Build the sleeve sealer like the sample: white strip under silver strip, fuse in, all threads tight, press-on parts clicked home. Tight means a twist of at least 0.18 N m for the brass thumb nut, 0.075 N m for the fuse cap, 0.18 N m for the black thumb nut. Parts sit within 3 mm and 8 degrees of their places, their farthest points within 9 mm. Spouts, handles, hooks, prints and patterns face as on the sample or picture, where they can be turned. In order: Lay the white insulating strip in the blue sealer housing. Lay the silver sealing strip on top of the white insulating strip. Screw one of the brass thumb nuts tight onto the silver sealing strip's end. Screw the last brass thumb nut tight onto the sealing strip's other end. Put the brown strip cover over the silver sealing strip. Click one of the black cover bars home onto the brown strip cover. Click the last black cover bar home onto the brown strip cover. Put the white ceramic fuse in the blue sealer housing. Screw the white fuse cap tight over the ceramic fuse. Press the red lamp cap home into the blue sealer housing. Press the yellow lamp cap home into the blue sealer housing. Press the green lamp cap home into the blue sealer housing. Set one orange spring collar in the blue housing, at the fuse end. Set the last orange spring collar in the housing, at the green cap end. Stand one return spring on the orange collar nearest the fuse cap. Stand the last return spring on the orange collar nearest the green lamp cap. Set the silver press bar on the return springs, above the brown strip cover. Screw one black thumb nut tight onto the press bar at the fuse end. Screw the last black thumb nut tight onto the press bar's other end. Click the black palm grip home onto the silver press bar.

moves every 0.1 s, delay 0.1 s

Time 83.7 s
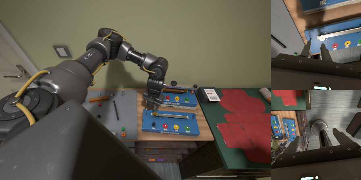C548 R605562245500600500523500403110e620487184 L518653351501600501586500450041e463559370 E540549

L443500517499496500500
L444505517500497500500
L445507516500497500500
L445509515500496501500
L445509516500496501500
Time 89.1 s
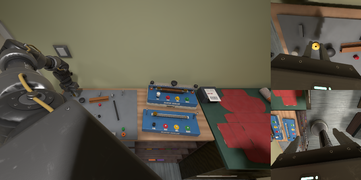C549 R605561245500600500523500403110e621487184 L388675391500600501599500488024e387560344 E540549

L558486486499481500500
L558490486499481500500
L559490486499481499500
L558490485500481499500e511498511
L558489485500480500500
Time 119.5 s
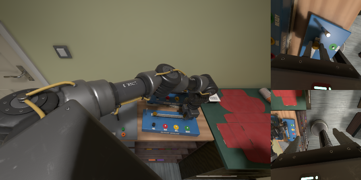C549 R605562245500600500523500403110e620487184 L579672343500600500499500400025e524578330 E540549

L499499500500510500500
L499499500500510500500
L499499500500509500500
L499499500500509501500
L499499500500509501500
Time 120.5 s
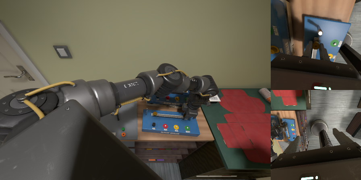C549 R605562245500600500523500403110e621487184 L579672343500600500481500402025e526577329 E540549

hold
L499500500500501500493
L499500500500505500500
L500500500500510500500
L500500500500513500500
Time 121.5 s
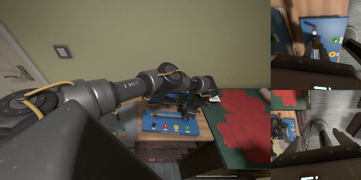C549 R605562245500600500523500403110e621487184 L579672343500600500464500407024e526576329 E540549

L499500500500508500500
L499500500500515500500
L499500500500512500500
L500500500500505500500
hold
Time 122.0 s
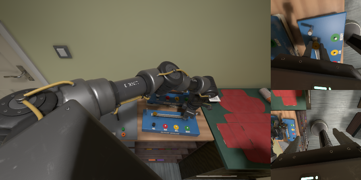C549 R605562245500600500523500403110e621487184 L579672343500600500451500413024e525575330 E540549

hold
hold
L500500500500507500500
L500500500500513500500
L500500500500511500500
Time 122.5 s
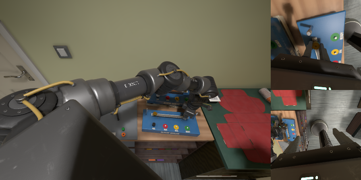C549 R605562245500600500523500403110e621487184 L579672343500600500442500418024e526575330 E540549

hold
hold
L500500500500507500500
L500500500500513500500
L500500500500511500500
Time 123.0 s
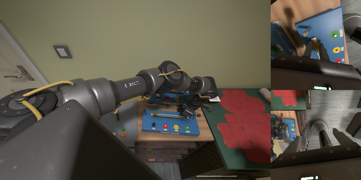C549 R605562245500600500523500403110e621487184 L579672343500600500434500424024e526574330 E540549

hold
hold
L500500500500508500500
L500500500500514500500
L500500500500512500500
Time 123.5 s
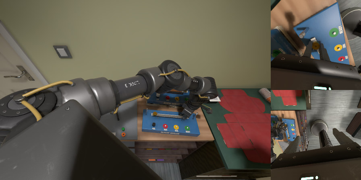C549 R605562245500600500523500403110e621487184 L579672343500600500425500434024e526574330 E540549

L500500500500506500500
hold
hold
L500500500500500500511
hold
hold
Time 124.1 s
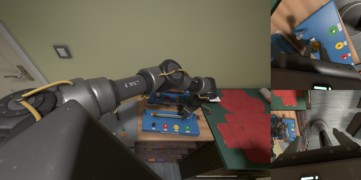C549 R605562245500600500523500403110e621487184 L579672343500600500422500437030e526573330 E540549

hold
L499499500500496500500
L499499500500477500500
L500500500500456500500
L500500500500444500500
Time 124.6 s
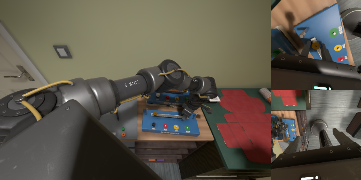C549 R605562245500600500523500403110e621487184 L579672343500600500444500417035e526575330 E540549

L499500500500440500500
L499500501500440500500
L499501500500440500500
L500500500500440500500
L500500499500440500500
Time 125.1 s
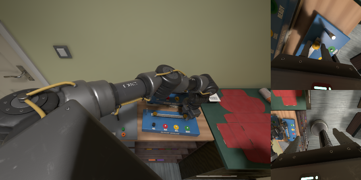C549 R605562245500600500523500403110e621487184 L579672343500600500543500410035e525579329 E540549

L500500499500441500500
L500500500500440500500
L500500500500440500500
L500499500500444500500
L499500500500463500500
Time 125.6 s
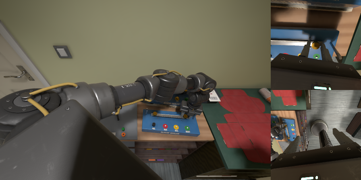C549 R605562245500600500523500403110e621487184 L579672343500600500600500490035e524582328 E540549

hold
hold
L500499500500500500500
L500499500500500500488
hold
L500500500
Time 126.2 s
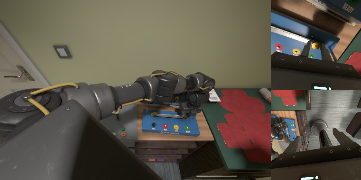C549 R605562245500600500523500403110e621487184 L579672343500600500600500504025e524583328 E540549

L499500500500500500497
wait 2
L500500500500512500500
L500500500500525500500
L500500499500540500500
L500500499500549500500
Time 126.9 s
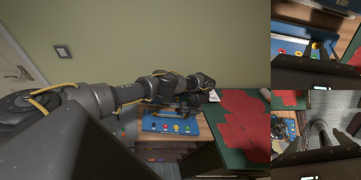C549 R605562245500600500523500403110e621487184 L579672343500600500597500474026e524582328 E540549

L500500500500485500500
hold
L500500501500476500495
hold
hold
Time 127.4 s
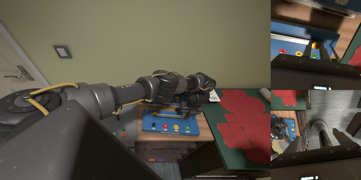C549 R605562245500600500523500403110e621487184 L579672343500600500599500487026e525582327 E540549

L500500501500504500490
L500500501500509500500
L500500501500513500500
L500500501500513500500
L500500501500509500500
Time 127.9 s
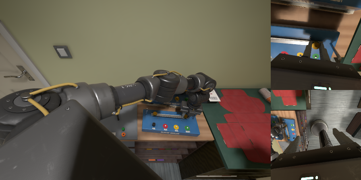C548 R605562245500600500523500403110e621487184 L579672343500600500596500471025e525582327 E540549

hold
hold
L500500501500508500500
L500500501500514500500
L500500501500512500500
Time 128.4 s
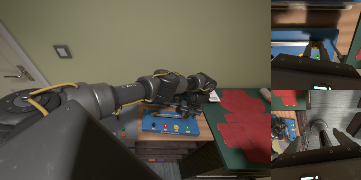C548 R605562245500600500523500403110e621487184 L579672343500600500591500459025e525582327 E540549

hold
hold
hold
L500500501500507500500
L500500501500513500500
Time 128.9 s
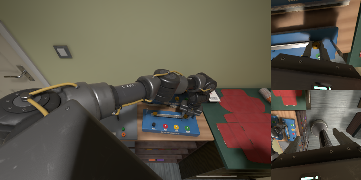C549 R605562245500600500523500403110e621487184 L579672343500600500588500453026e525581327 E540549

L500500501500511500500
L500500500
hold
hold
L500500500500503500510
L500500500500502500509
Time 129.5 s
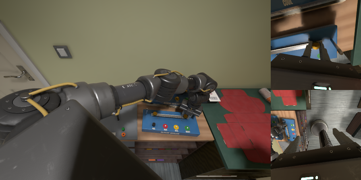C549 R605562245500600500523500403110e621487184 L579672343500600500585500448025e525581327 E540549

hold
hold
L498492500
L495478502
L484472506500501499500
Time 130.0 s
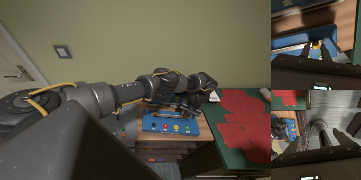C549 R605562245500600500523500403110e620487184 L578669343500600500584500446034e523579331 E540549

L466476511500504499500e458488551
L452484515500507500497e450485552
L445488516500509501500e451479546
L444489515499509501500e451475540
L445489515499509501500e454469534
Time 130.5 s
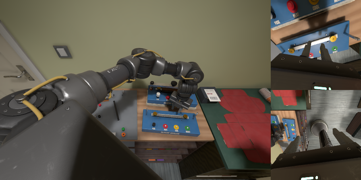C549 R605562245500600500523500403110e621487184 L557660350501600501578500437031e500571354 E540549

L445490515499508501500e454471529
L445490515499508501500e450478525
L445490515499509500500
L445489516500509500500
L445491517500509500500
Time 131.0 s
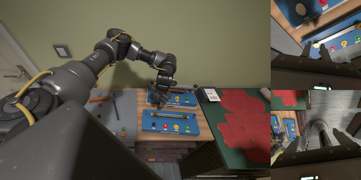C549 R605561245500600500523500403110e620487184 L529654358501600500567500426031e474560367 E540549

L446495516500509501500
L446501516500509501500
L447506515500508500500
L446510516499508500500
L446512516499509500500e451501497
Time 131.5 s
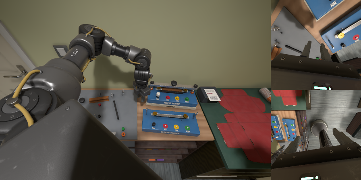C549 R605562245500600500523500403110e620487184 L502654366501600500556500417031e447559370 E540549

L446513517500509501500e451503494
L447513516501509500500e454503492
L447513515500508500500e454502490
L447512515500508500500e455501488
L447511516500509500500
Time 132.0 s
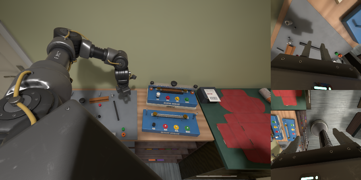C549 R605562245500600500523500403110e621487184 L475662374500600500542500409031e423560366 E540549

L446512516500509500500
L446513516500509500500
L447513516501509500500
L447512516501509500500
L447512515500508500500
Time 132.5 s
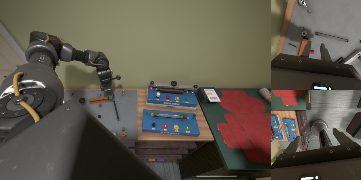C549 R605562245500600500523500403110e621487184 L448668382501600500527500404031e406561358 E540549

L451512514500508500500
L455513513500507500500
L467515510501506500500
L481518506
L493515503
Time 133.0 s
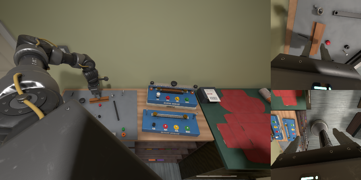C549 R605562245500600500523500403110e621487184 L429676388501600500517500401031e400563354 E540549

L499508501
hold
L500500500500500500500
L500499500
L500500500
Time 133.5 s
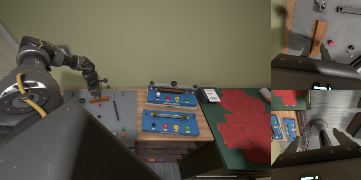C549 R605562245500600500523500403110e621487184 L428678388501600500517500401031e400564355 E540549

L501505499
L500511497
L500515497
L499516499
L501512500
